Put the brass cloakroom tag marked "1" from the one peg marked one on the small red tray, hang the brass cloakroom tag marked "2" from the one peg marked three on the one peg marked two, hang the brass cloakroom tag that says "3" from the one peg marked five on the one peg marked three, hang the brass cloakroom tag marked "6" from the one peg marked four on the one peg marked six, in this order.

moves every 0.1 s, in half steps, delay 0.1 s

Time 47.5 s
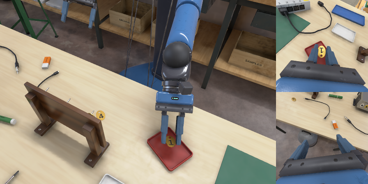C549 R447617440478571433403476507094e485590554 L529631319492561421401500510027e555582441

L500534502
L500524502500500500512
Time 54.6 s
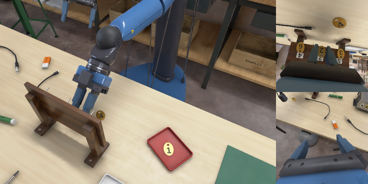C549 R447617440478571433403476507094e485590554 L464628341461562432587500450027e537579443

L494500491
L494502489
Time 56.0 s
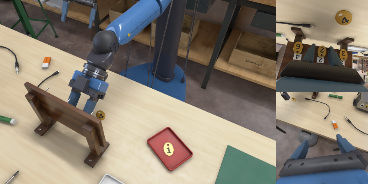C549 R447617440478571433403476507094e485590554 L462629338461562432587500450044e534576439

L514500522
L519498527
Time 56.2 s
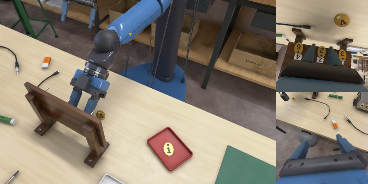C549 R447617440478571433403476507094e485590554 L463629340461562432587500450044e536578441

L534500523
L550500510502500500500
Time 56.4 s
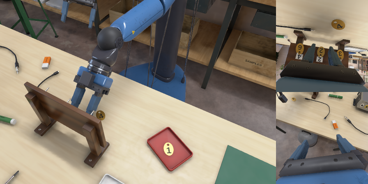C549 R447617440478571433403476507094e485590554 L467629343461562432587500450044e539580445

L563500488504500497500
L566500471506500497500
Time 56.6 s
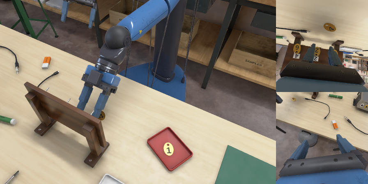C549 R447617440478571433403476507094e485590554 L474629342461563433587500450044e542582446

L556502469
L538500472504500497500
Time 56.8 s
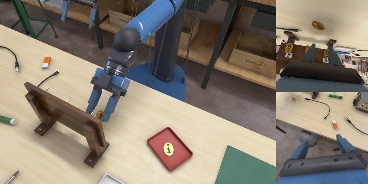C549 R447617440478571433403476507094e485590554 L479629339462565434587500450044e543582445

L519500477
L505500481
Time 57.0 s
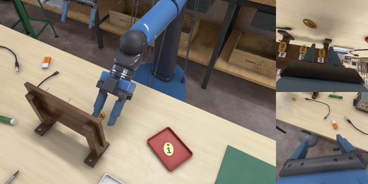C549 R447617440478571433403476507094e485590554 L482629335462566435587500450044e544581442

L498498488
hold
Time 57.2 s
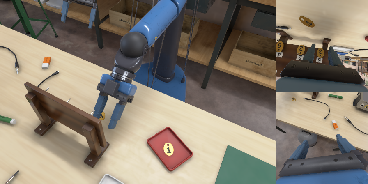C549 R447617440478571433403476507094e485590554 L482629334462566435587500450044e544580441

hold
hold
L495498495
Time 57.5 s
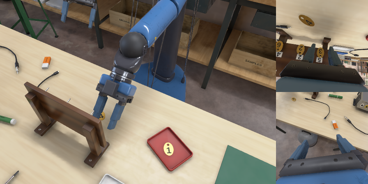C549 R447617440478571433403476507094e485590554 L482629334463566435587500450044e544580441

L490498487
L487498480
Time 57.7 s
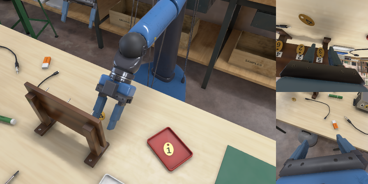C549 R447617440478571433403476507094e485590554 L481629332463566435587500450044e543579439

L486500478
L489500482
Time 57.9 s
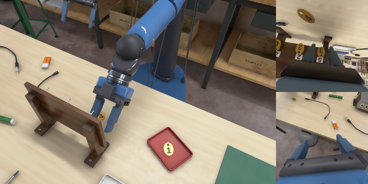C549 R447617440478571433403476507094e485590554 L480629331463566435587500450044e542578438

L492498487500500500479
L497498492
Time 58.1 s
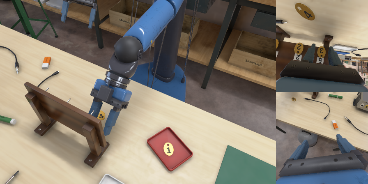C549 R447617440478571433403476507094e485590554 L479629329463566435587500450044e540577436

L499498496
L500500500
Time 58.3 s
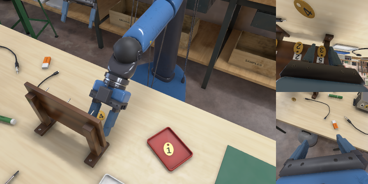C549 R447617440478571433403476507094e485590554 L478629328463566435587500450044e540576434

hold
hold
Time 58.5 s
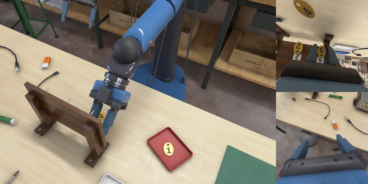C549 R447617440478571433403476507094e485590554 L478629328463566435587500450028e540576434

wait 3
L500498502
L501496504
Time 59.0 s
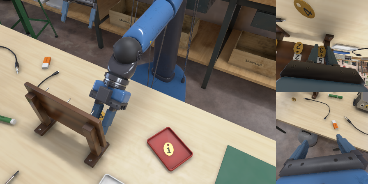C549 R447617440478571433403476507094e485590554 L478629328463566435587500450027e540576434

L504496510
L508496515
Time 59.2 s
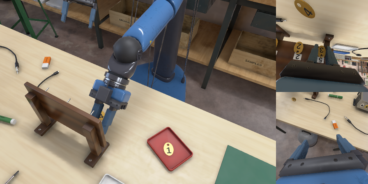C549 R447617440478571433403476507094e485590554 L478629328463566435587500450027e540576435

L511496518
L511492520
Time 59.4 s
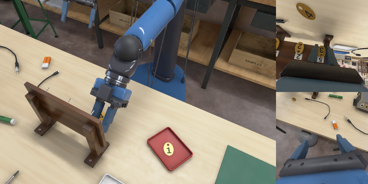C549 R447617440478571433403476507094e485590554 L479628330463566435587500450027e542578438

L511482520
L511468518
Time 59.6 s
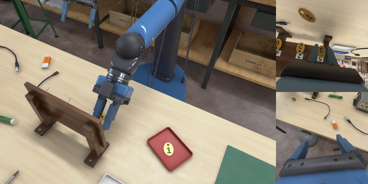C549 R447617440478571433403476507094e485590554 L481627333463566435587500450027e543580440

L508452511
L502444502
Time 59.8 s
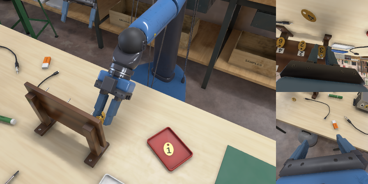C549 R447617440478571433403476507094e485590554 L482624334463566435587500450027e544580441

L497450496
L495462493
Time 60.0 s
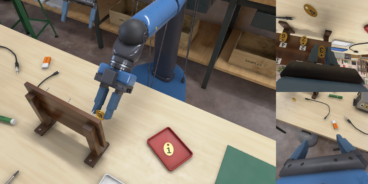C549 R447617440478571433403476507094e485590554 L482617334463566435587500450027e544581442

L492478489
L492490487
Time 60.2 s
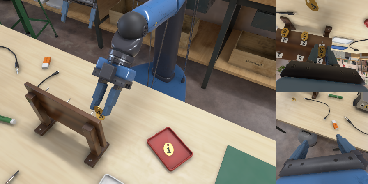C549 R447617440478571433403476507094e485590554 L481613333463566435587500450027e543580440

hold
L499498496
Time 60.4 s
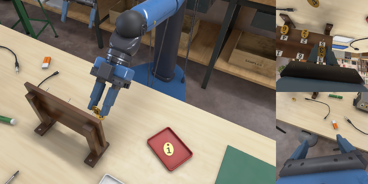C549 R447617440478571433403476507094e485590554 L481613332463566435587500450027e543579439

hold
L500498500
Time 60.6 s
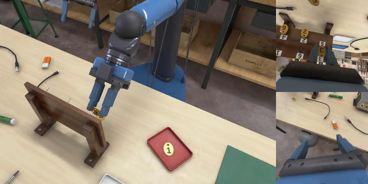C549 R447617440478571433403476507094e485590554 L481613332463566435587500450027e543579439

hold
hold
L497500496
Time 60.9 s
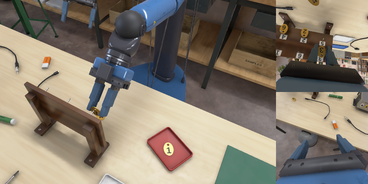C549 R447617440478571433403476507094e485590554 L481613332463566435587500450027e543579439

L497500492
L494500491
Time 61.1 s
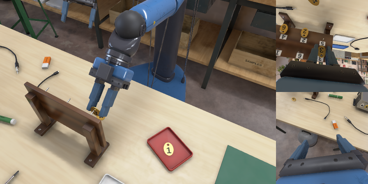C549 R447617440478571433403476507094e485590554 L480613332463566435587500450027e542579439

L494500489
L492502487
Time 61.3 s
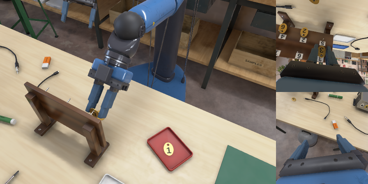C549 R447617440478571433403476507094e485590554 L480613330463566435587500450027e541578437

L492502487500500500517
L495502493
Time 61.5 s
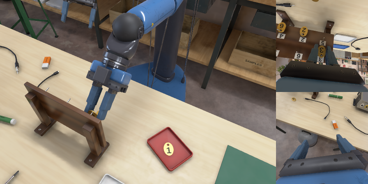C549 R447617440478571433403476507094e485590554 L479613329463566435587500450027e541577436

L497500496
hold
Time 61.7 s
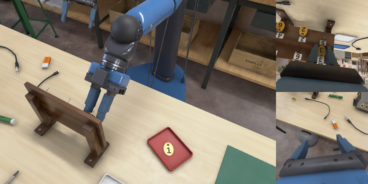C549 R447617440478571433403476507094e485590554 L478614328463566435587500450027e540576435

hold
hold
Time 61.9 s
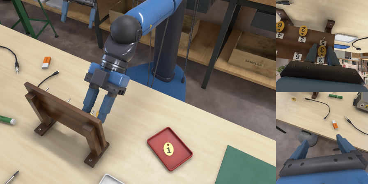C549 R447617440478571433403476507094e485590554 L478614328463566435587500450043e540576435

hold
hold
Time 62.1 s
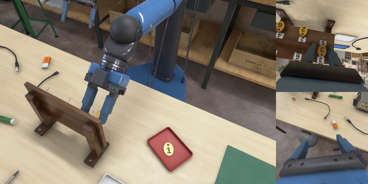C549 R447617440478571433403476507094e485590554 L478613328463566435587500450044e540576435

hold
L500500500
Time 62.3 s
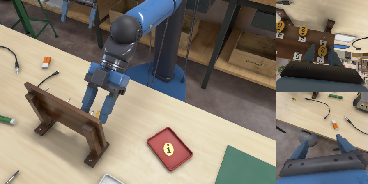C549 R447617440478571433403476507094e485590554 L478614328463566435587500450044e540576435

L502500502
L505500507
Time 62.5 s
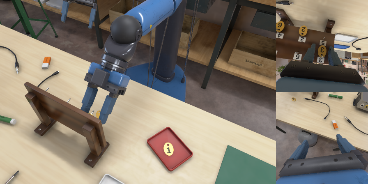C549 R447617440478571433403476507094e485590554 L478614328463566435587500450044e540576435

L508500515
L514498522
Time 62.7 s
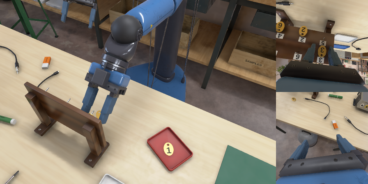C549 R447617440478571433403476507094e485590554 L479614329463566435587500450044e541578437

L511500533
L499508543
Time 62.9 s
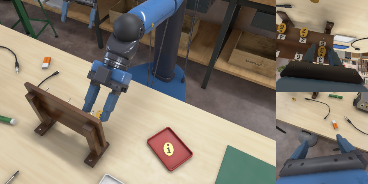C549 R447617440478571433403476507094e485590554 L480614332463566435587500450044e543580440

L480518550
L451528548
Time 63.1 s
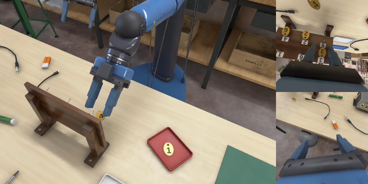C549 R447617440478571433403476507094e485590554 L480614335463566435587500450044e543581442

L430534545
L422538545
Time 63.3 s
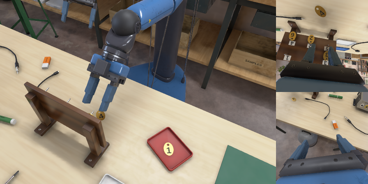C549 R447617440478571433403476507094e485590554 L475617341463566435587500450044e542582445

L422536543
L428532542
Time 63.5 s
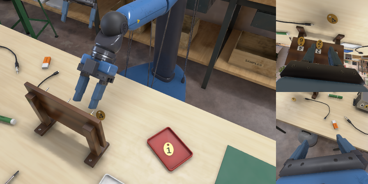C549 R447617440478571433403476507094e485590554 L465623347463566435587500450044e537581446

L439528536
L452522528
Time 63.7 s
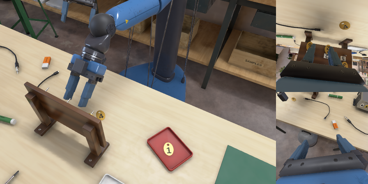C549 R447617440478571433403476507094e485590554 L457626351463566435587500450044e534579447

L464514516
L476508502
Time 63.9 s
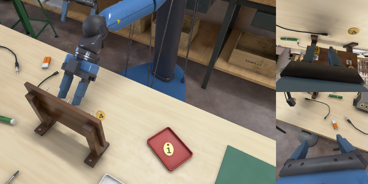C549 R447617440478571433403476507094e485590554 L453628354463566435587500450044e532579447

L485504492
L493500491
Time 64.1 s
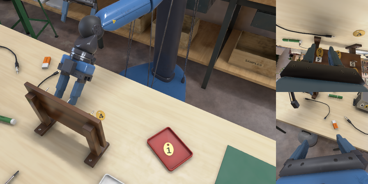C549 R447617440478571433403476507094e485590554 L450629354463566435587500450044e529577445

L497500496
hold
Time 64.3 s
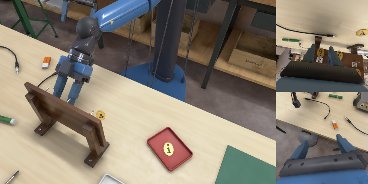C549 R447617440478571433403476507094e485590554 L449629353463566435587500450044e529577445

hold
hold
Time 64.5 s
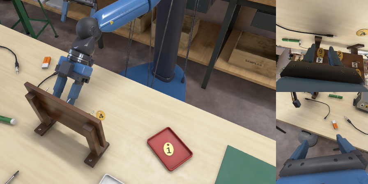C549 R447617440478571433403476507094e485590554 L449629353463566435587500450044e529577445

hold
L497500492
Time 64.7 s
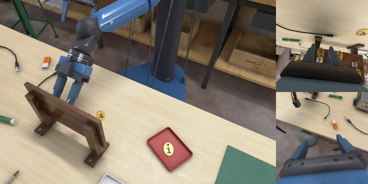C549 R447617440478571433403476507094e485590554 L449629353463566435587500450044e529577445

L492500487
L489498481
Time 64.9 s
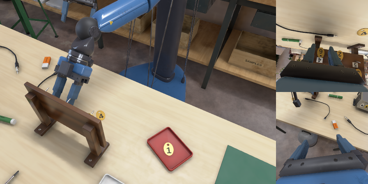C549 R447617440478571433403476507094e485590554 L448629352463566435587500450044e529576444

L489498480
L489498482
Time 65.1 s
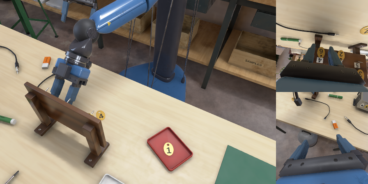C549 R447617440478571433403476507094e485590554 L447629349463566435587500450044e526573441

L492500485500500500479
hold
